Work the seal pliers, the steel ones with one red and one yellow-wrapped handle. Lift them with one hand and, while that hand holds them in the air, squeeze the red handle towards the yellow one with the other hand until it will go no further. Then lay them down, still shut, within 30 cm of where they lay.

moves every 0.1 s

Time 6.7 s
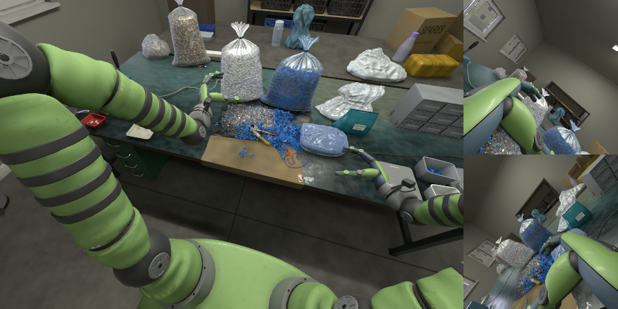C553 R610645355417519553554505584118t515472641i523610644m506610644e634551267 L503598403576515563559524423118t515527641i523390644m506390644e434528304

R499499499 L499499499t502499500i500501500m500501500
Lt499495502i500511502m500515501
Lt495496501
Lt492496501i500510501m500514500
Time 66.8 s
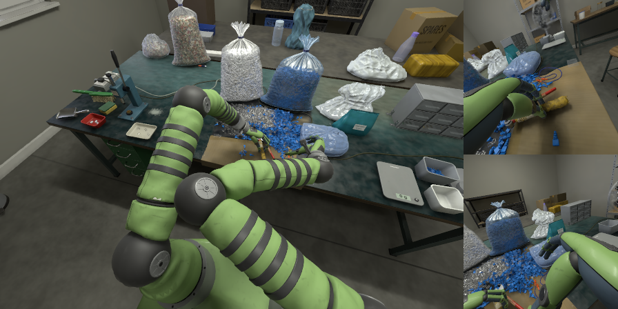C552 R570652376472572564585488550103t515482643i523600644m506600644e483588288 L533701411513598484402511486012t518441643i525414645m506414646e470584359

R495519513500494500500 L501461494502488494500
R494519514500493500500 L503461491502485492500
R493519514500492501500 L505463489502482491500
R493519513500493501500 L507467486502482490500
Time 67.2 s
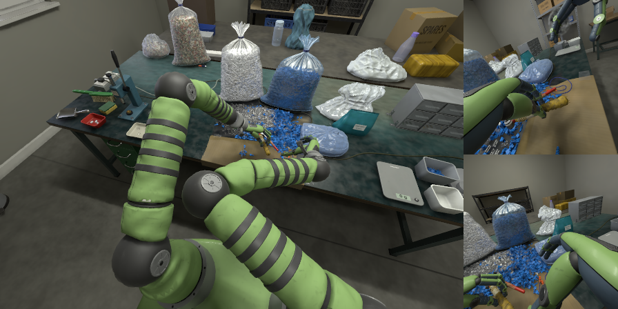C552 R567660382466572561581489558103t515482643i523600644m506600644e485594294 L535687409525596490407520469012t518441643i525414645m506414646e462572355

R493518512500493501500 L510472481502482490500
R493516512500494500500 L512477477502483491500e456490497
R493514511500495500500 L513485475502486493500
R494513510500496500500 L511492477501490495500
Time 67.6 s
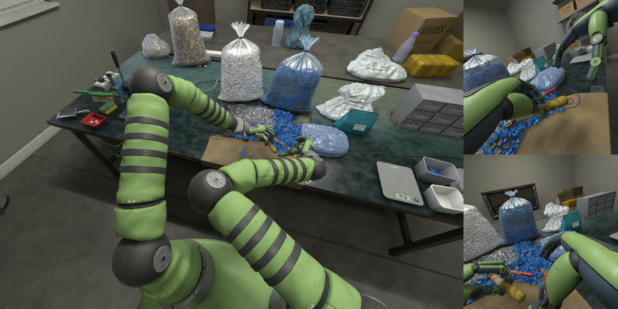C552 R565665386463572558577489563103t515482643i523600644m506600644e487599298 L539681403534594497416529454012t518441643i525414645m506414646e448567354

R495512509 L508497484
R495511508500498501500
R495509507
R496508505
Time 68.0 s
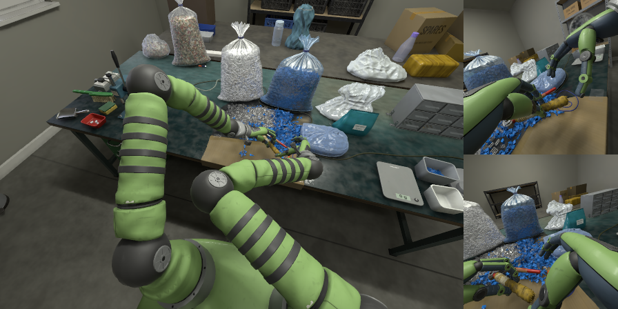C552 R562669389460572557575490565103t515482643i523600644m506600644e487602299 L541680400536593499419531450012t518441643i525414645m506414646e447566353

hold
R500502501 L500499499501499500500
hold
hold
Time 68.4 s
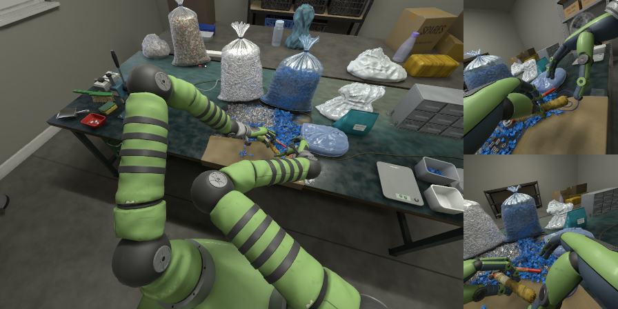C552 R562670390460572557575490565103t515482643i523600644m506600644e487603299 L540681400536593499419531450012t518441643i525414645m506414646e448566353

hold
hold
hold
hold
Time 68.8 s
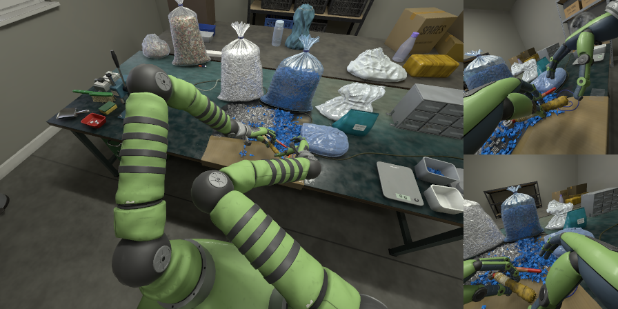C552 R562670390460572557575490565103t515482643i523600644m506600644e487603300 L540681400536593499419531450012t518441643i525414645m506414646e448566353

hold
hold
hold
hold
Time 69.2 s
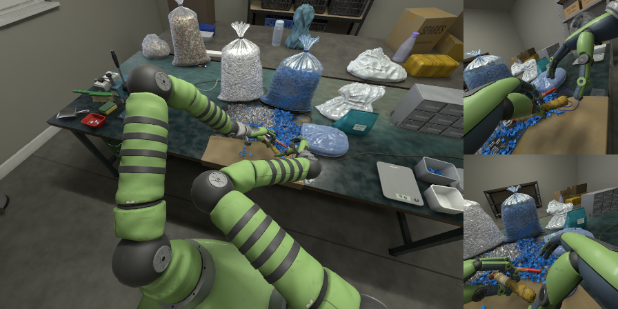C552 R562670390460572557575490565103t515482643i523600644m506600644e487603300 L540681400536593499419531450012t518441643i525414645m506414646e448566353

hold
hold
hold
hold
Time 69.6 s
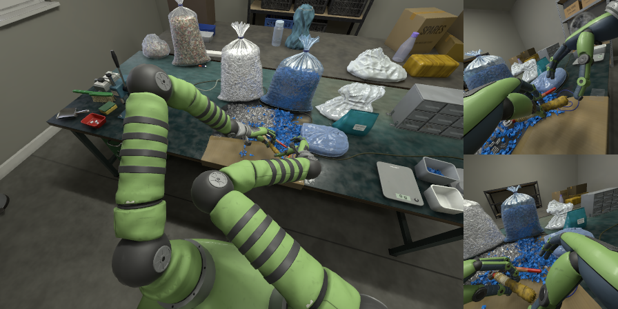C552 R562670390460572557575490565103t515482643i523600644m506600644e487603300 L540681400536593499419531450012t518441643i525414645m506414646e448566353

R495507505500501499500t500503501i500495500m500495500
R491515512501502499500t500506502i500489500m500489500
R487521516501503498500t500509501i500499500m499500500
R488520516501503499500t500505502i500499500m500501500
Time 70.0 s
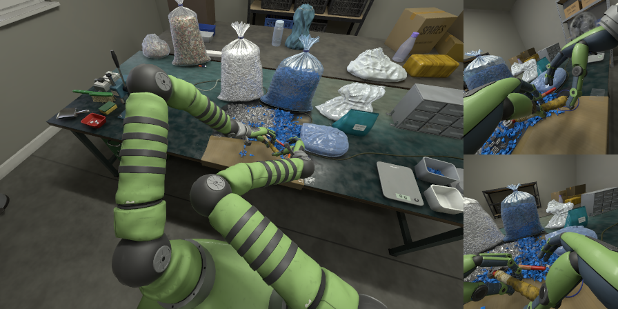C552 R559675394463572558576488563090t515489645i523594644m506595644e486606299 L540681400536593499419531450012t518441643i525414645m506414646e448566353

R492514510501503499500t500496498i500498500m500497500
Rt500496501m500495500
Rt500503498i500496500m500495500 L501498499
Rt500507498m500498500
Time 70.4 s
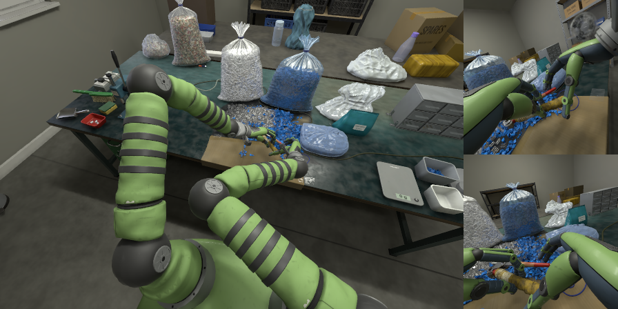C552 R558678396464572560578487562089t515486645i523590644m506591644e485610298 L541681400536593499419531450012t518441643i525414645m506414646e448566353

Rt500506498
Rm500499500
Rt500502501i500497500m500498500
Rt500502500m500497500
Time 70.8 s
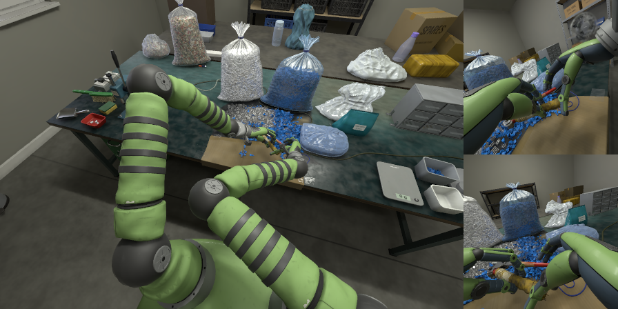C552 R558678396464572560578487562082t515492644i523588644m506589644e485610298 L541681400536593499419531450012t518441643i525414645m506414646e448566353

Rt500507501i500492500m500492500
R500499499t500510501i500488500m500488500
Rt500499500i500488500m500488500
Rt500500501i500501500m500502500
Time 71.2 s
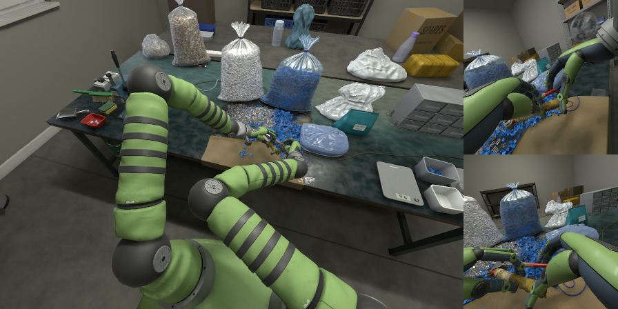C552 R558678396464572560578487562066t515496644i523577644m506577644e485610298 L541681400536593499419531449012t518441643i525414645m506414646e448566353

Rt500504501i500503499
Rt500508502i500502500m500504500
R500499498i500498499m500499499
Rt500505501i500497500m500497499
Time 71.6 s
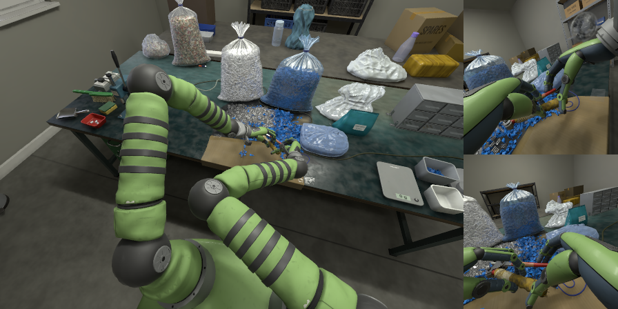C552 R557678396464572560578487562065t515500645i523579643m506582643e485610298 L541681400536593500420531449012t519441643i525414645m506415646e448566353

Rt500505501m500497500
Rt500505501i500497500
Rt500506501i499496500m500497500
Rt500508501m500496499
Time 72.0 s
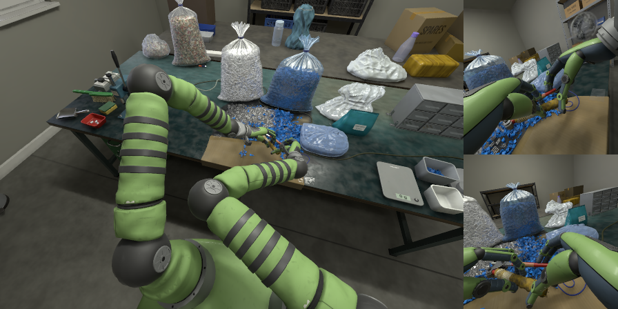C552 R557678396464572560578487562063t515501646i523578644m506581644e484610297 L541681400536593499419531449012t519441643i525414645m506415646e448566353

Rt500509501i499496499m500496499
Ri500495499m500495499
Rt500509502i500494499
Rm500494499
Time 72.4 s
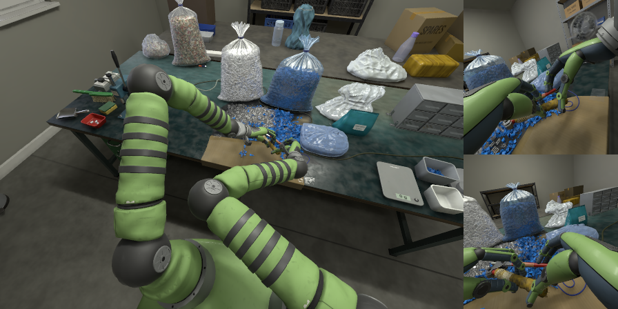C552 R557678396464572560578487562061t515502646i523576643m506580644e484610297 L541681400536593500419531450012t519441643i525414645m506415646e448566353

hold
hold
hold
hold
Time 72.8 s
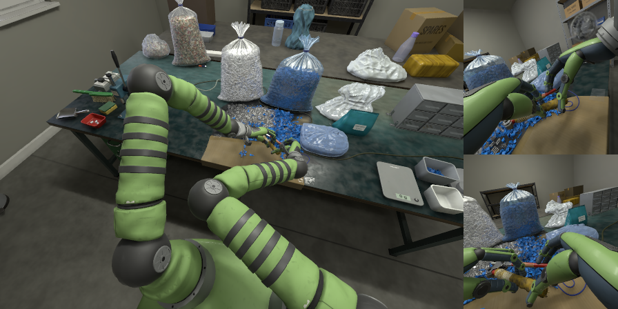C552 R557678396464572560578488562060t515502646i523576643m506580644e484609297 L541681400536593499419531450012t519441643i525414645m506415646e448566353

hold
hold
hold
hold
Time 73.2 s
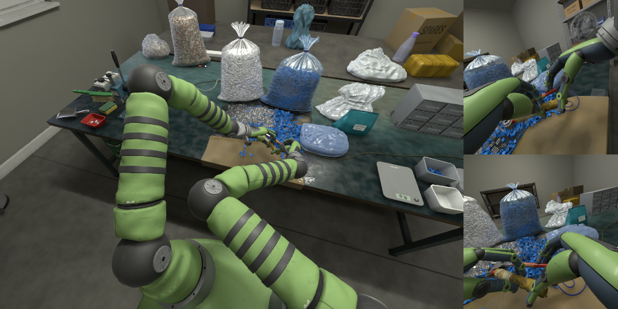C552 R557678396464572560578487562060t515502646i523576643m506580644e484610297 L541681400536593499419531450012t519441643i525414645m506415646e448566353

hold
hold
hold
hold
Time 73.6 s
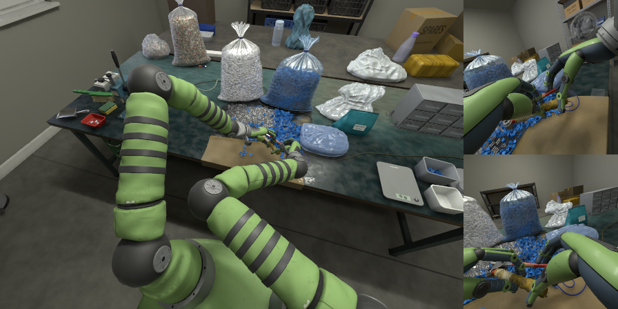C552 R557678396464572560578487562060t515502646i523576643m506580644e484610297 L541681400536593499419531450012t519441643i525414645m506415646e448566353

hold
hold
hold
hold
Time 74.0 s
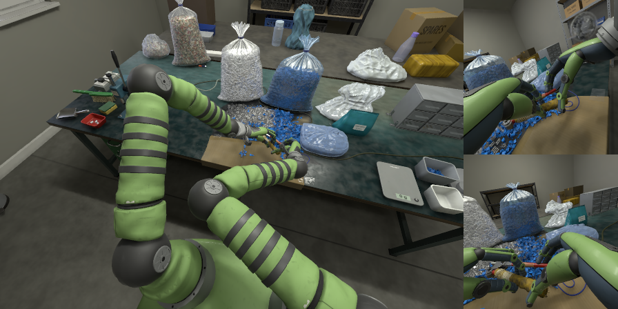C552 R557678396464572560578487562060t515502646i523576643m506580644e484610297 L541681400536593499419531450012t519441643i525414645m506415646e448566353

Rt499509502i499497500
hold
hold
hold
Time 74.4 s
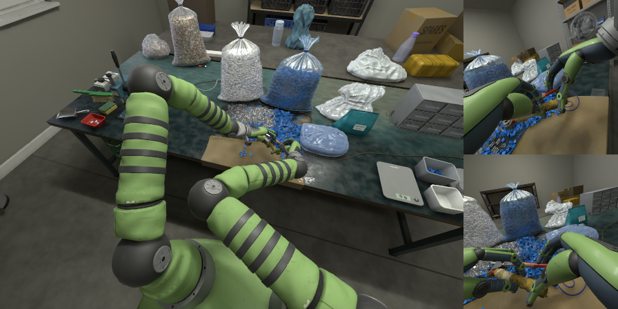C552 R557678396464572560578487562060t515503646i523576644m506580644e484610297 L541681400536593499419531450012t519441643i525414645m506415646e448566353

hold
hold
hold
hold
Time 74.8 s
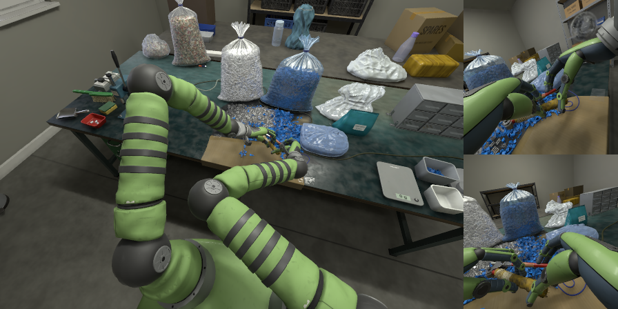C552 R557678396464572560578487562060t515503646i523576644m506580644e484610297 L541681400536593499419531450012t519441643i525414645m506415646e448566353

hold
hold
hold
hold
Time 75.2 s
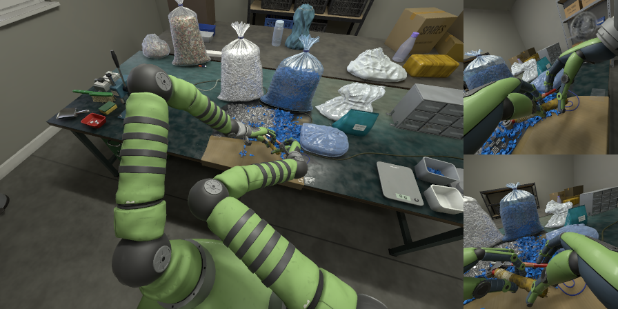C552 R557678396464572560578487562060t515503646i523576644m506580644e484610297 L541681400536593499419531450012t519441643i525414645m506415646e448566353

hold
hold
hold
hold
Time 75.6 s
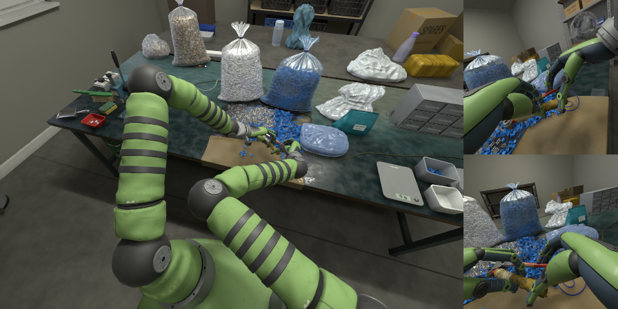C552 R557678396464572560578487562060t515503646i523576644m506580644e484610297 L541681400536593499419531450012t519441643i525414645m506415646e448566353

hold
hold
hold
hold
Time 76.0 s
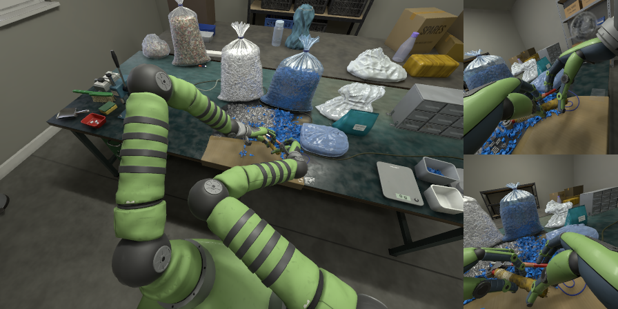C552 R557678396464572560578487562060t515503646i523576644m506580644e484610297 L541681400536593499419531450012t519441643i525414645m506415646e448566353

hold
Rt498508501
hold
hold
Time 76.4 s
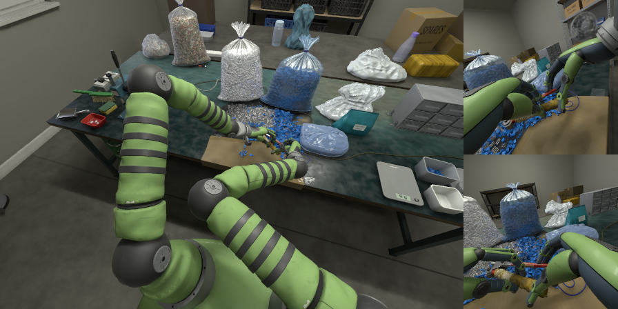C552 R557678396464572560578487562060t514503646i523576644m506580644e484610297 L541681400536593499419531450012t519441643i525414645m506415646e448566353

R500499499t499508501
R500499498t500503501i500499500m500498500
Rt501500500i500501500m500501500
R500498497t500499500m500501500
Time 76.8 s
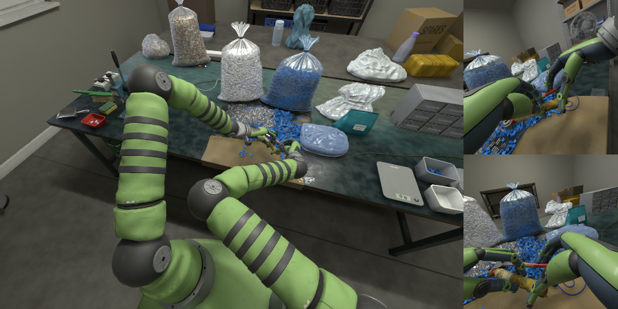C552 R557678396464572560578487561062t515502646i523577644m506581644e484609297 L541681400536593500419531450012t519441643i525414645m506415646e448566353

R502495495t500498500i500502500m500502500
R505489491t499498500i500502500m500502500
R510482485t499496499i500504500m500504500
R515475478t500490497i500512500m500509499 L500499498
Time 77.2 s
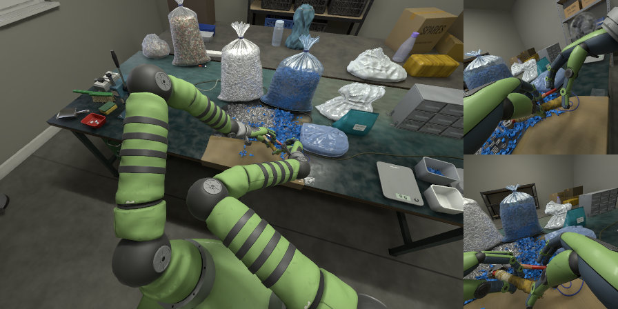C552 R559674393465572560578487562069t514498645i523580644m506585644e484607297 L541681400536593499419531450012t518441643i525414645m506415646e448566353

R520468471t500487500i500517500m500513499 L500504496
R525463466t501488499i500515500m500512499 L499511492
R529459462t501494499i500509500 L499519488500499501500
R532459460t500495497 L499525486500499502500
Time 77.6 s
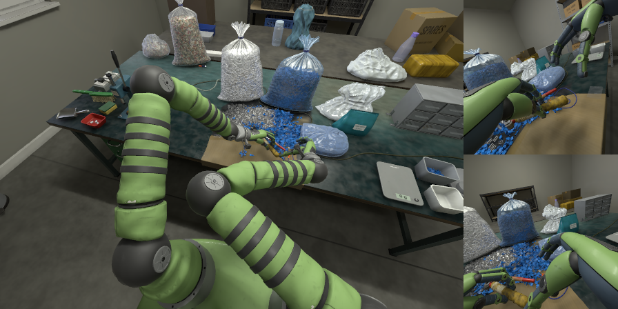C552 R567662382465572560578487562098t515485644i523598644m506598643e486599296 L540685398536593499419531449012t518441643i525414645m506415646e449567353

R533460460t500498499 L500529486500498503500
R533463461t500501500e517473508 L500531487500498503500
R530467465t500499498 L500533490500498503500
R527471469t500498498 L500532492500499502500
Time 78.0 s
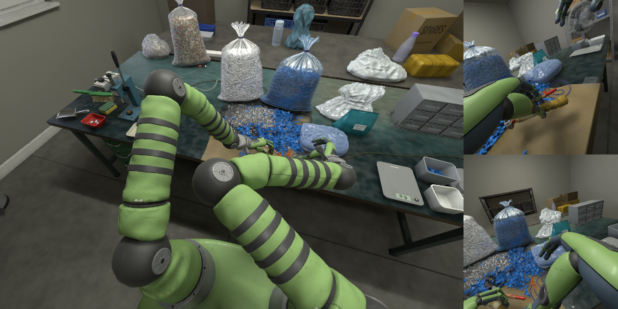C552 R578650369465572560578487562098t515485643i523598644m506598643e490589298 L540696394533595500420528447012t518441643i525414645m506415646e456570355

R523476474 L500529494
R519481479 L500525496500500501500
R512488486 L500519497
L500514498
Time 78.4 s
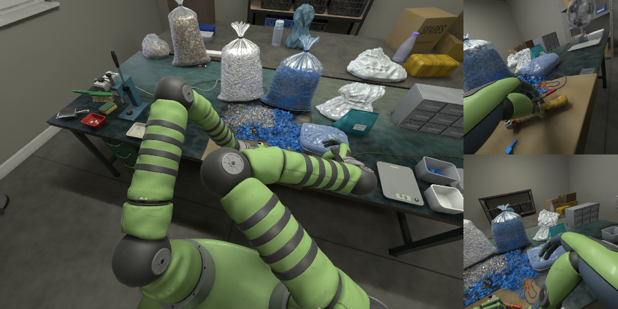C552 R583644363464572560578487562100t515484643i523598644m506598643e495582300 L540704393531595499419526447012t518441643i525414645m506414646e459576358

L500507499
hold
hold
hold
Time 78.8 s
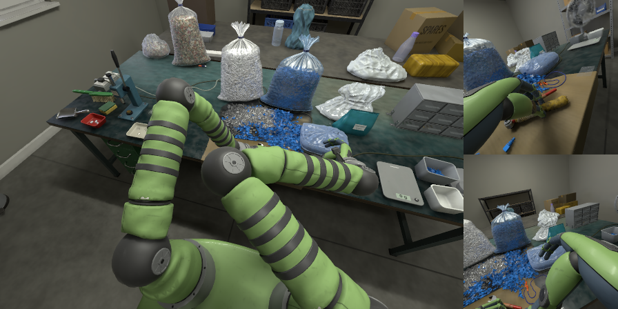C552 R584644363464572560578487562100t515484643i523598644m506598643e496582301 L540706393532595499419526447012t518441643i525414645m506415646e460578358

hold
hold
hold
hold
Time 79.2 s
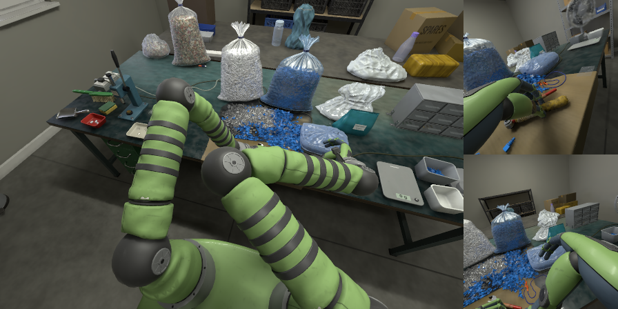C552 R583644363464572560578487562100t515484643i523598644m506598643e496582301 L540706393532595499419526447012t518441643i525414645m506415646e460578358

hold
hold
hold
hold
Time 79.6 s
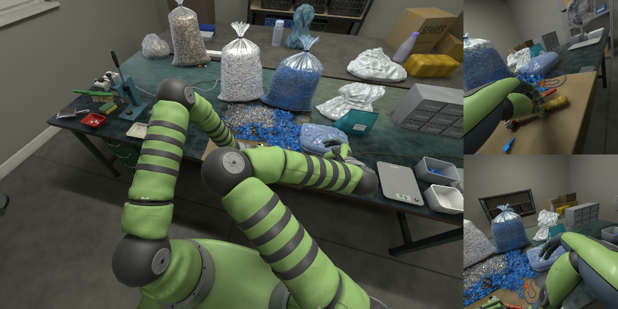C552 R583644363464572560578487562100t515484643i523598644m506598643e496582301 L540706393532595499419526447012t518441643i525414645m506415646e460578358

hold
L500499499t498520503i500500501m500501500
Lt498526504i500500501m500501500
Lt499525503i500499500m500499500
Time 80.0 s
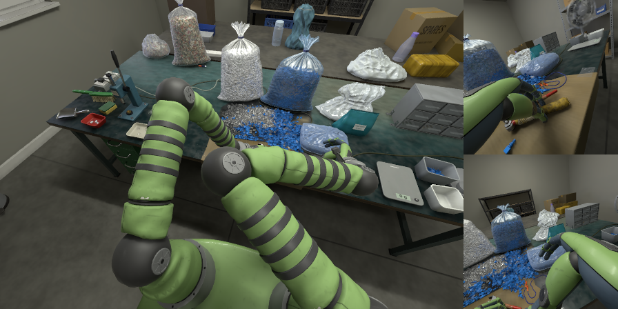C552 R583644363464572560578487562100t515484643i523598644m506598643e496582301 L540705393532595500419527447024t517453646i525414646m506415646e460578358

Lt499524502m500499500
Lt498520501i500500499
Lt497514501
Lt496506501
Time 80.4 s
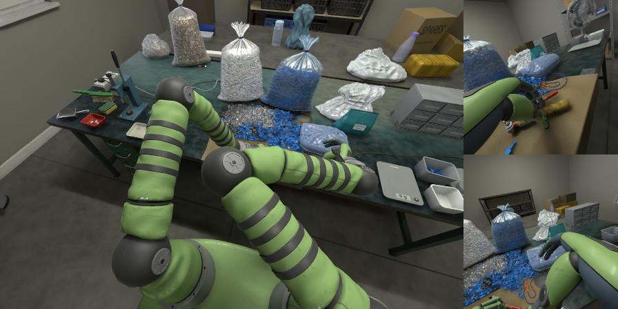C553 R589645365464572559577487562100t515484643i523598644m506598643e502583302 L546705395532595500420528447033t517462647i525414645m506414646e466578359

Lt496497500
Lt496491498
Lt496488497
Lt498489497
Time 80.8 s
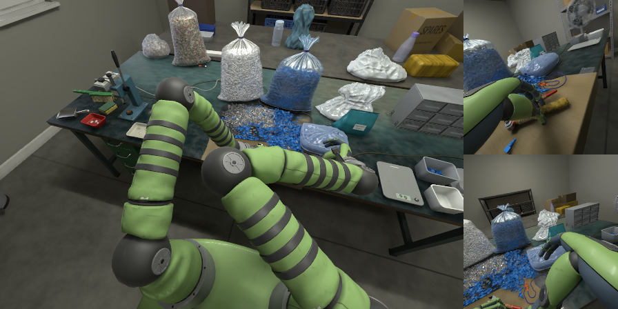C553 R589645365464572559577487562100t515484643i523598644m506598643e502583302 L545706395532595500420527447022t514451644i525414645m506414646e466578359

Lt501490498
Lt505497499m500501500
Lt508504502
Lt507512503
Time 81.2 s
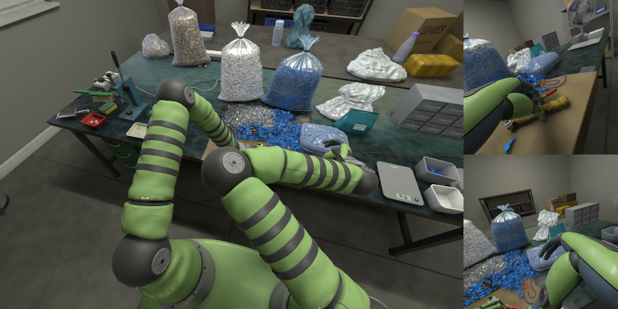C552 R583644363464572560578487562100t515484643i523598644m506598643e496582301 L540706393532595499419527447018t518447644i525414645m506414646e460578358

Lt506519504
Lt501520504
Lt495520503
L499502497t488514501
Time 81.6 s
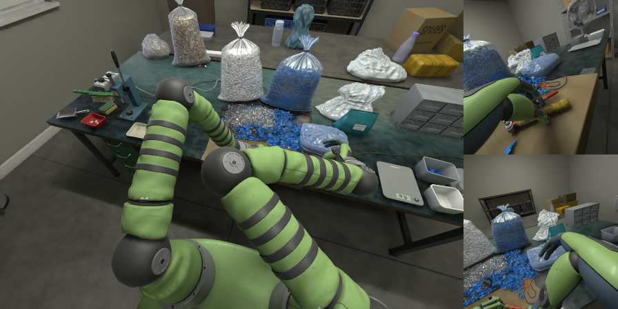C553 R589645365464572559577487562100t515484643i523598644m506598643e502583302 L546705395532595500420527447027t523456647i525414645m506415646e466578359

L498501498t489505500
L497498499t491497498
L498494500t493489497
L499486499t497489497
